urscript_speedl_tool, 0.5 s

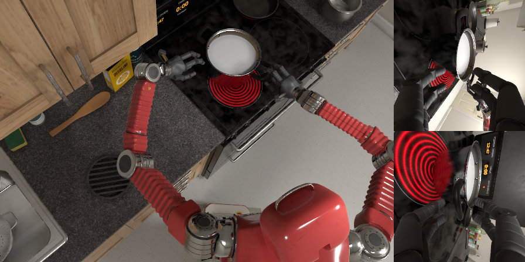R 402 1188 695, -53 44 73, -28 -90 34, 52, tips 18 -34 146, 18 34 147, -18 34 147, -18 -34 146. L 83 1144 705, 75 47 46, 43 -88 20, 52, tips 18 34 147, 18 -34 146, -18 -34 146, -18 34 146. Camera 1328, 7 94 34, 100 -8 0

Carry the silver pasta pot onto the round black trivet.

speedl(in_tool([0.000, 0.000, 0.001, -0.01, 0.01, 0.00]), a=5) # right
rq_move(149) # right
set_thumb([0.000, 0.000, 0.000]) # right
set_index([0.000, 0.000, 0.000]) # right
set_middle([0.000, 0.000, 0.000]) # right
set_ring([0.000, 0.000, 0.000]) # right
speedl(in_tool([0.040, 0.027, 0.052, 0.00, 0.11, 0.01]), a=5) # left
rq_move(149) # left
set_thumb([0.000, 0.000, 0.000]) # left
set_index([0.000, 0.000, 0.000]) # left
set_middle([0.000, 0.000, 0.000]) # left
set_ring([0.000, 0.000, 0.000]) # left
